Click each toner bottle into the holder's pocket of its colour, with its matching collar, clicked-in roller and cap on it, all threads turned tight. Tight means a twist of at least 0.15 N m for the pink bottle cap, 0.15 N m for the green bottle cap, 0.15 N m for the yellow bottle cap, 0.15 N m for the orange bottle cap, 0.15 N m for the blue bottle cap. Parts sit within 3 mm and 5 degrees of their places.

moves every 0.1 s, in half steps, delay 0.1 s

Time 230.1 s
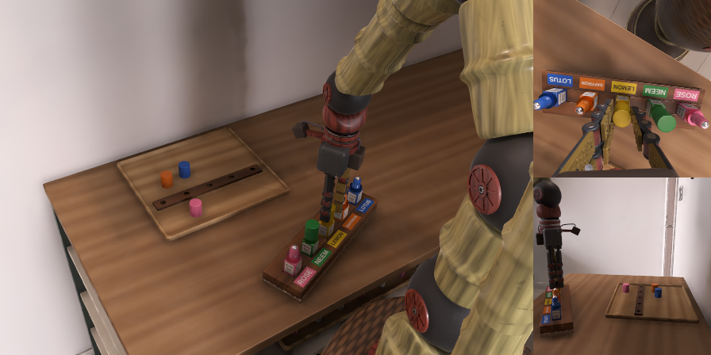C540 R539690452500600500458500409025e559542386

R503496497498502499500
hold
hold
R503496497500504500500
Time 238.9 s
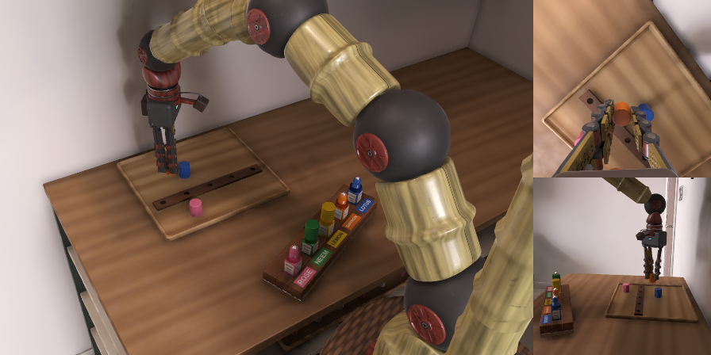C540 R455694493500600500501500600025e517571420

R615472466498448499500
R616472465498448499500
R616474465500450497500
R615472466500450497500
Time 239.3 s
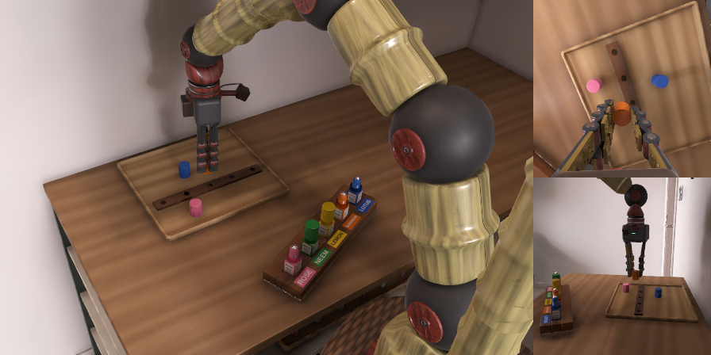C540 R476689487499600500468500595025e528561414

R615472466500448497500
R615472466500448497500
R616472465500448497500
R616472465500448497500
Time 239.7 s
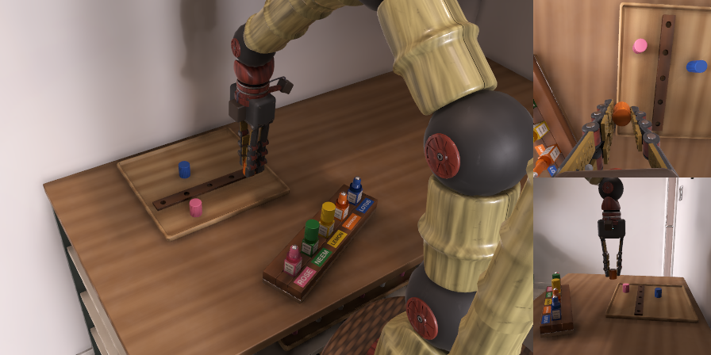C540 R504683478499600500431499572025e545549403

R616472465500448497500
R615474466500448497500
R614476468500448497500
R608480468500448497500
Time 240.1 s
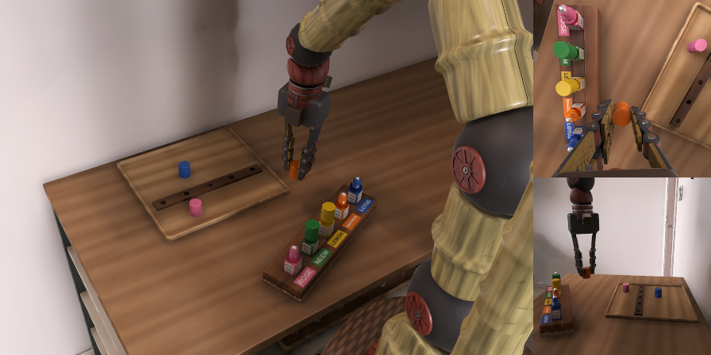C540 R526679472499600500411499545025e554544395

R593492471500448497500
R573506478500452497500
R544518488500468497500
R519522493500484497500
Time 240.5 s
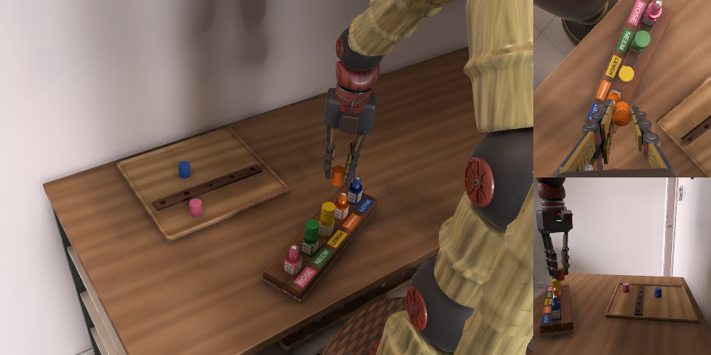C540 R545677466499600500400499509025e562541387

R507516495
hold
R501496498500500500500
hold
